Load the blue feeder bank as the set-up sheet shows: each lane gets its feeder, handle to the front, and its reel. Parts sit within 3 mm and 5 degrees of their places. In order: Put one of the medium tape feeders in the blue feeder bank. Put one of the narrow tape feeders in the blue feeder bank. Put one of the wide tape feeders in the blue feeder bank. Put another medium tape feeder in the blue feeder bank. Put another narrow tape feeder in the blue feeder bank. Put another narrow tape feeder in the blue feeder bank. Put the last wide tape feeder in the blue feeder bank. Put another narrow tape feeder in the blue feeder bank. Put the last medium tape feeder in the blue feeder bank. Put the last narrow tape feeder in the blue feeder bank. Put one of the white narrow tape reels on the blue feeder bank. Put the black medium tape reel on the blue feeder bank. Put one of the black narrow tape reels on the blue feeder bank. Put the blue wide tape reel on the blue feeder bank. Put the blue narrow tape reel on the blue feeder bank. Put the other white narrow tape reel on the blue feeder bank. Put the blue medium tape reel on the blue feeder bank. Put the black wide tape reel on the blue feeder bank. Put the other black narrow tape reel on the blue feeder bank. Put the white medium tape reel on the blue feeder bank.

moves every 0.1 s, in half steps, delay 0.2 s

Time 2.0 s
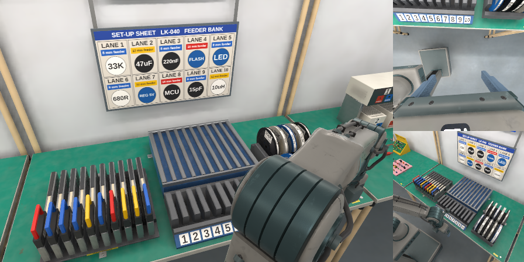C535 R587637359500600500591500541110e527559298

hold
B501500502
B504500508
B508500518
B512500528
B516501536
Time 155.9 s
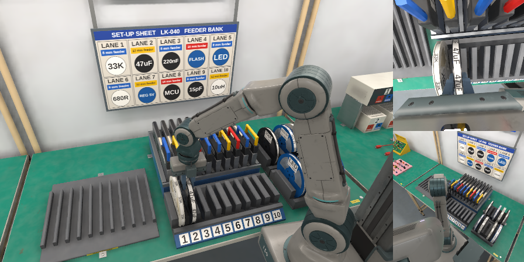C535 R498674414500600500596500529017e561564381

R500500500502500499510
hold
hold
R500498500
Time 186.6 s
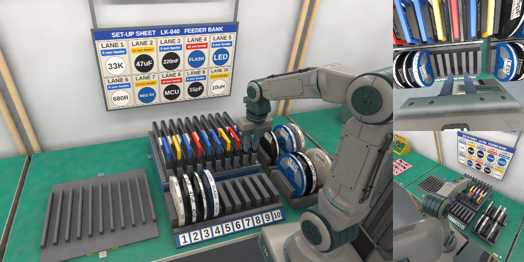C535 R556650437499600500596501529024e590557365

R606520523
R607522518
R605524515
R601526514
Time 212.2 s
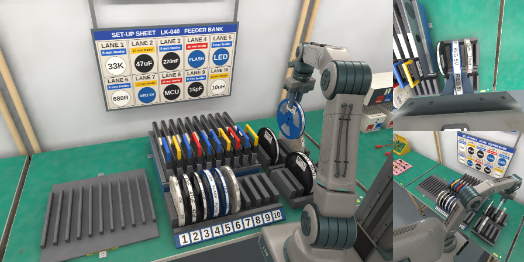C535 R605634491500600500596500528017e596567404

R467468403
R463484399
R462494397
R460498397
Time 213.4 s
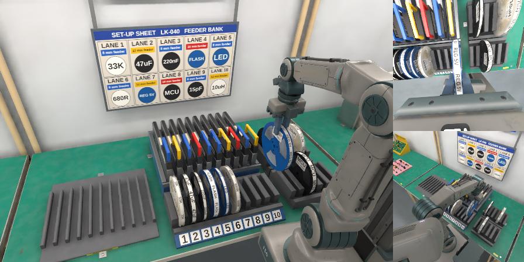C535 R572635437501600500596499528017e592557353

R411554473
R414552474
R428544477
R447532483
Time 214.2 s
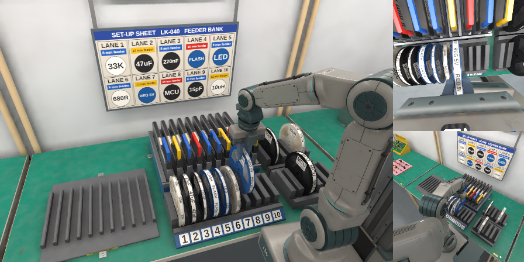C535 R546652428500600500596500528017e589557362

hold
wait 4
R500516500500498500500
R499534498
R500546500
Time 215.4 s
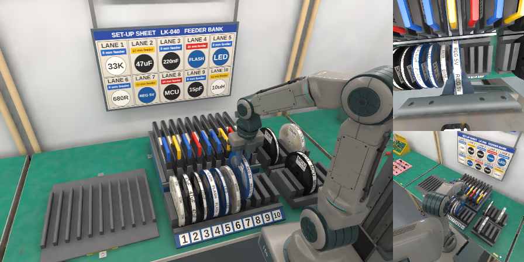C535 R546663429500600500596500529017e587557369

R500544500
R502522499
R502506499
hold
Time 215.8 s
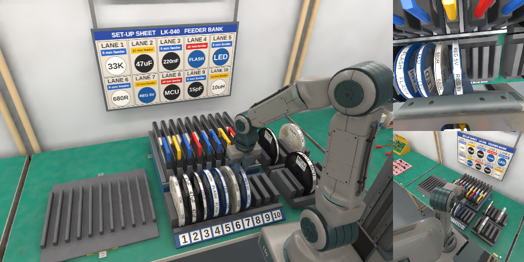C535 R546674429500600500596500529017e585558375

hold
R502502499498500501510
R502500499
R499500498
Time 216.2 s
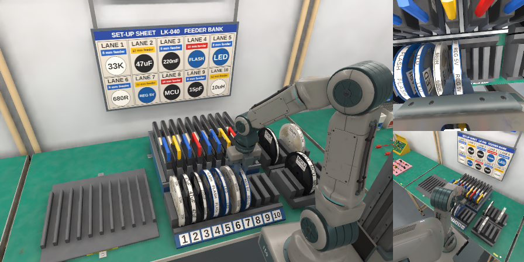C535 R546674429500600500596500529017e585558375

hold
hold
hold
hold
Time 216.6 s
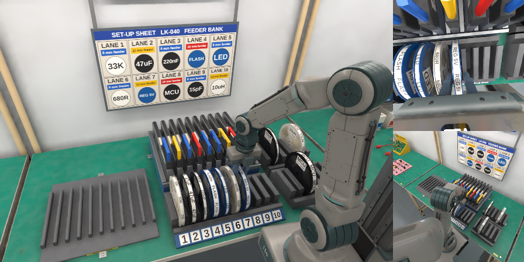C535 R546675428500600500596500529027e585558375

hold
R500494500
R500466500
R503434501
R505410502502500499500
R511404507500500500505
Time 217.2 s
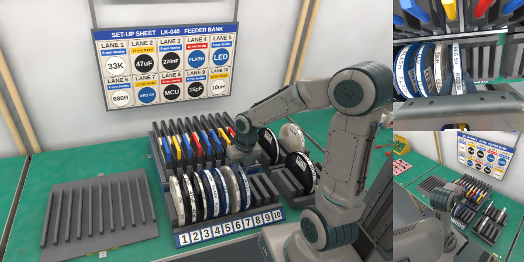C535 R546670428500600499596500529027e587557370

R532418523
R559440538
R577468548
R586490549
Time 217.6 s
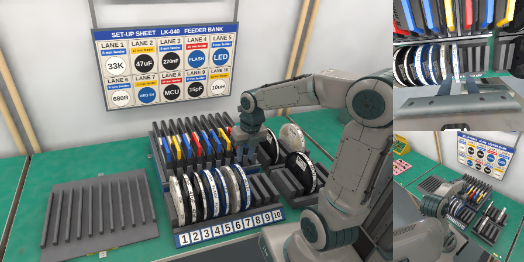C535 R551651431499600500596501529032e590557361

R591506546
R595512540501500497500
R597518533
R599520526
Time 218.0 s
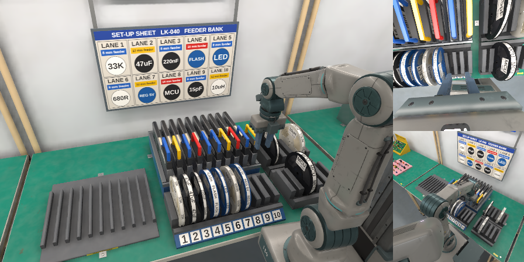C535 R569649441499600499596501529032e591557364

R599524521
R599526515
R598526511
R593526509
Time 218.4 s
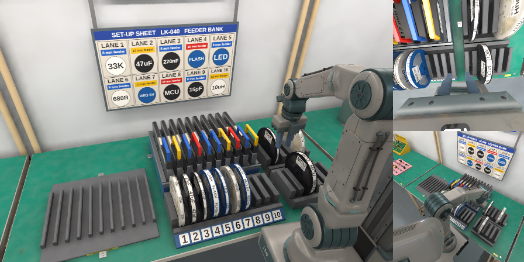C535 R588653446500600500596500529032e593557367

R577524506
R556518503
R532510501
hold
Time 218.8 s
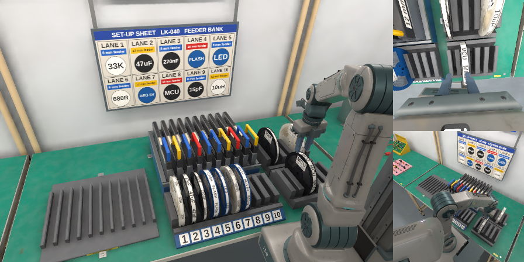C535 R609659448500600500596501529032e595558373

hold
hold
hold
hold
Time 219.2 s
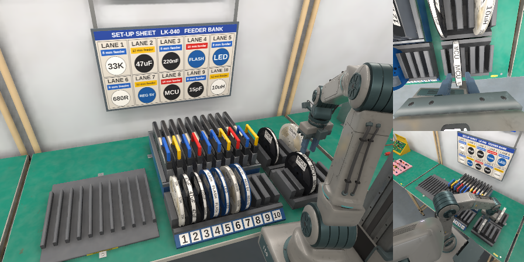C535 R611660448500600500596500529032e595558374

hold
R498522501
R497544499
R498558501
R500556500
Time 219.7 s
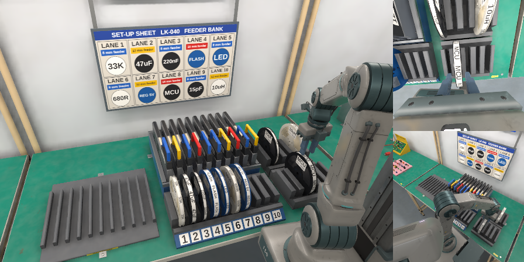C535 R611665448500600500596500529032e595558376

R500540500
R500522500
hold
hold
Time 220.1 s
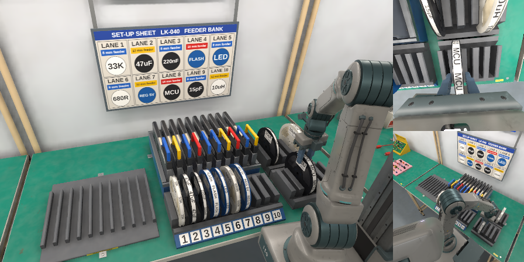C535 R611674448500600500596500529032e595559382

hold
R500500500500500500468
hold
hold
hold
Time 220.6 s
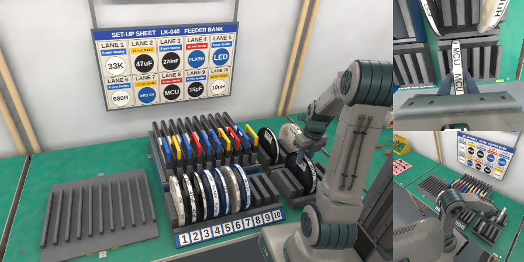C535 R611674448500600500596500529020e595559382

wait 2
R500462500
R500424500
R500398500
R497390499
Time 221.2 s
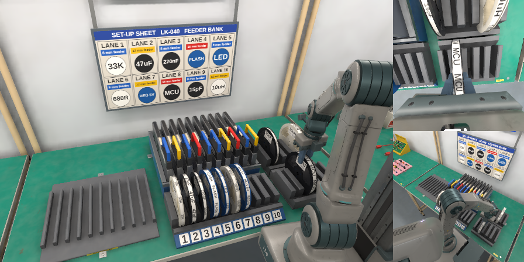C535 R611669448500600500596500529021e595558377

R482392496
R462404488
R433440480
R409478472
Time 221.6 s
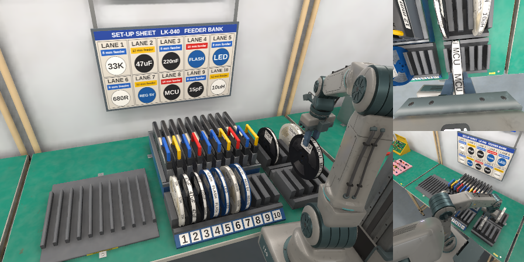C535 R608646447500600500596500529021e594557365

R395504468
R392516467
R395524468
R397528467e489500493
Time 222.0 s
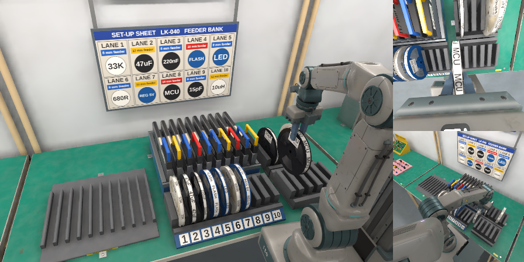C535 R589642441501600500596499529021e594557357

R397528467
R401526468
R416522473499500503500
R437516480
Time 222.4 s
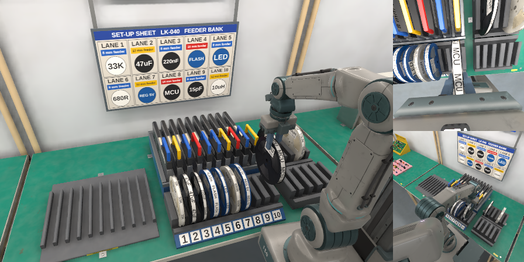C535 R567648434501600500596499529021e592557358

R466508489
hold
hold
hold
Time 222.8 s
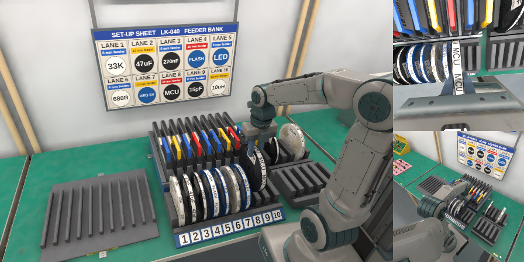C535 R555651431500600500596500529021e591557359

hold
hold
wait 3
R498518501502500499500
R496538501
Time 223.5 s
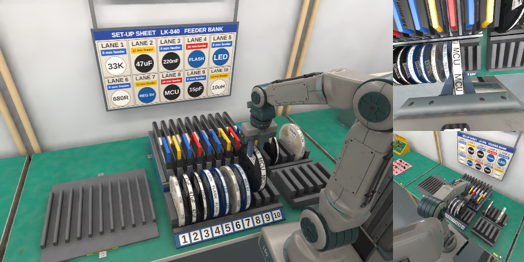C535 R556651431500600500596500529021e591557359

R496548501
R501552502
R503564501
R500570500
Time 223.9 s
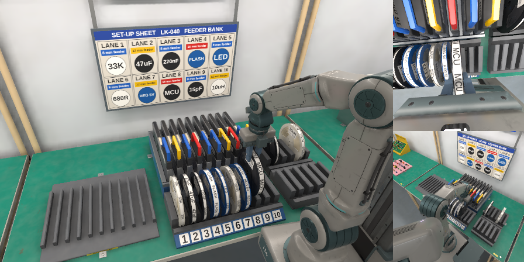C535 R555660431500600500596500529021e590557364

R499560498
R500544500
R500522500
hold
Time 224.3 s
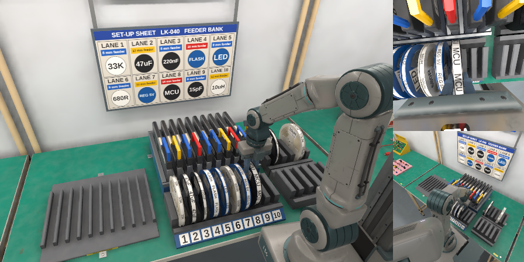C535 R555673431500600500596500529021e587558373

hold
R499504498500500500510
R500502500
R500498500
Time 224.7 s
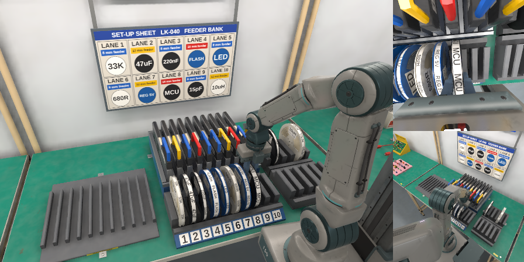C535 R555674432500600500596500529021e587558373

hold
hold
hold
hold
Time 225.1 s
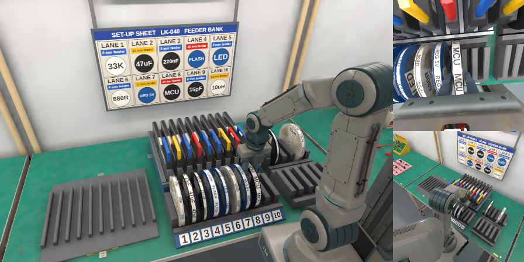C535 R555674431500600500596500529031e587558373

hold
R500466500
R501430502
R503406503
R505402509500500500493
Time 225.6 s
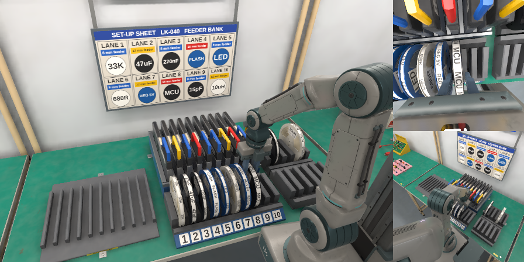C535 R555667432500600500596500529031e589557368

R513406525
R522418543
R535450568
R544486586
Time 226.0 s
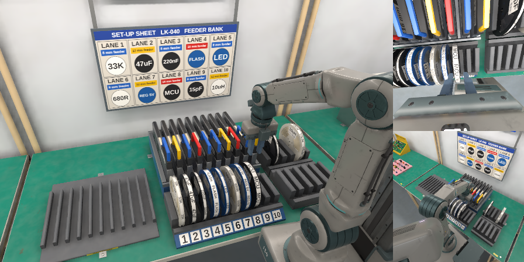C535 R558647436500600501596500529024e591557361

R549512593
R549522593
R548526591
R547530589e502516580
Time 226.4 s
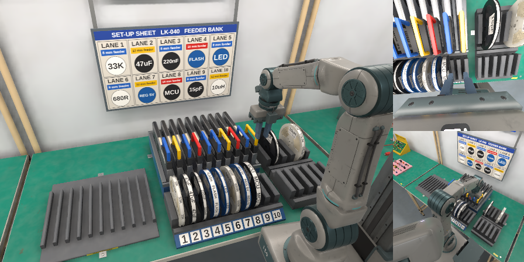C535 R568647455500600500596500529024e589558375

R547532587
R549532588
R547532587
R543532582
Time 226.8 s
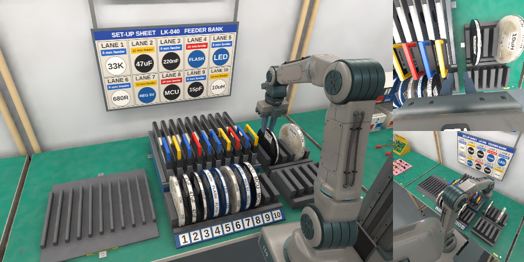C535 R577653472500600500596500529024e589561389

R535526568
R527520552
R517510528
hold
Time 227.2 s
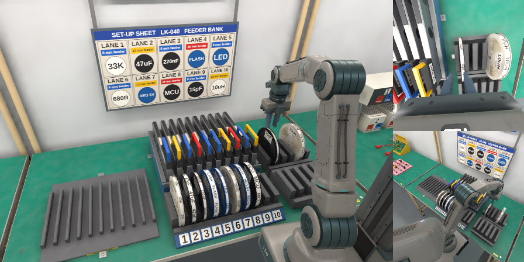C535 R586659489500600500596500529024e591569407

hold
hold
hold
hold
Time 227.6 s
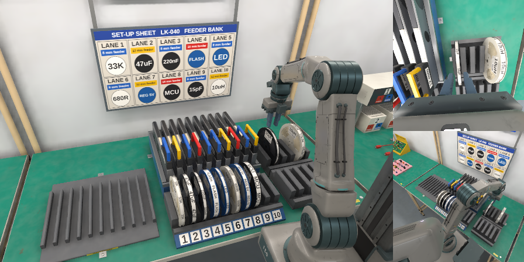C535 R587660490500600500596500529024e591569408

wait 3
R500524500
R501550502
R501562502
R500556500
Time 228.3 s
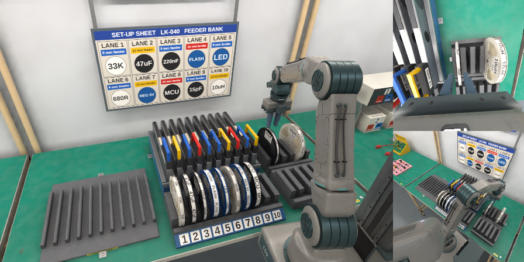C535 R587663490500600500596500529024e591570410

R499540498
R500522500
hold
R502502499
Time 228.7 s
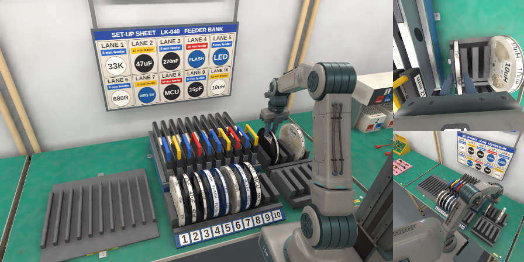C535 R587673490500600500596500529024e590572413

R500500500500500500476
R500500500
hold
hold
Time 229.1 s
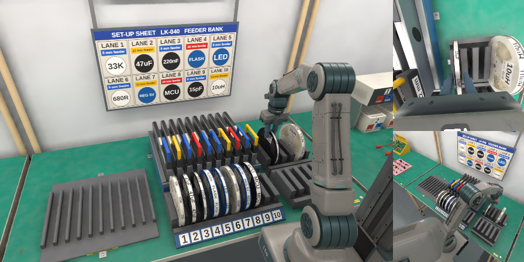C535 R587674490500600500596500529012e590572413

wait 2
R500466500
R500430500
R500404500e507480468
R499398498e507482468
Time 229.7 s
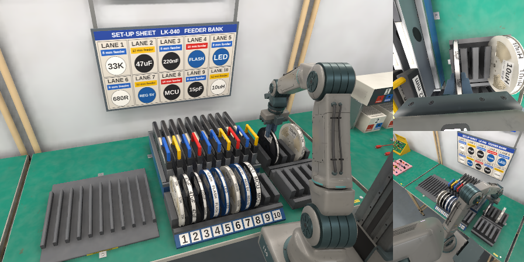C535 R587669490500600500596500529012e590571411

R501396491e504480464
R498398477
R498410454
R497428433
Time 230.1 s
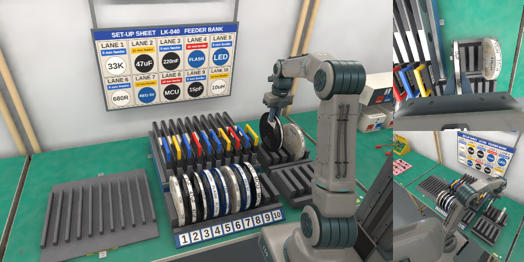C535 R587648489500600500596500529012e591566402

R496450414
R496468401
R496486397
R494496396
